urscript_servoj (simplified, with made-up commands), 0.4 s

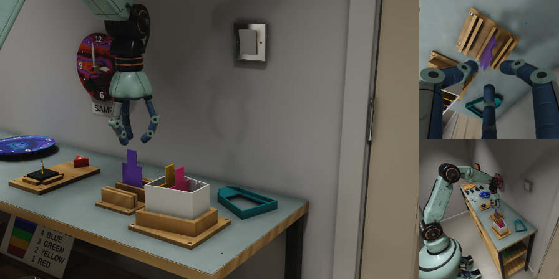R joints -4 27 89 0 56 14, 526 35 153, 0 0 -100, 99 -17 0, 35, tips 0 -26 147, 22 13 147, -22 13 146. Torso joints 277. Base. Camera -447 -603 472, 87 40 -27, 42 -91 -1
servoj([-0.0649, 0.4718, 1.5607, -0.0078, 0.9731, 0.2390])
rq_move(192)
set_thumb([0.000, -0.026, 0.147])
set_index([0.022, 0.013, 0.147])
set_middle([-0.022, 0.013, 0.146])
set_torso([0.277])
set_base([0.000, 0.000, 0.0000])

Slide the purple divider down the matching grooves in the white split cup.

servoj([-0.0679, 0.5167, 1.5902, -0.0083, 0.8975, 0.2437])
rq_move(217)
set_thumb([0.000, -0.017, 0.147])
set_index([0.016, 0.008, 0.147])
set_middle([-0.016, 0.009, 0.147])
